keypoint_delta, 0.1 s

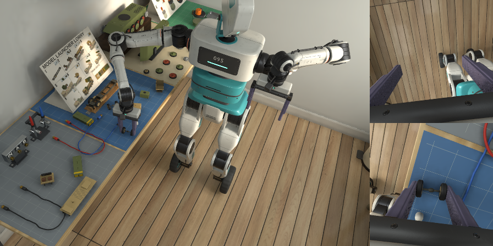R -178 1385 1187, 0 100 0, -97 0 25, 58. L 420 1007 1015, 0 100 0, -91 0 41, 128. Base. Camera 2191, 6 74 67, 100 -9 0

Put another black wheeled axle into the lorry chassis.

R498472502490499501509499497 L500500500 B500500500
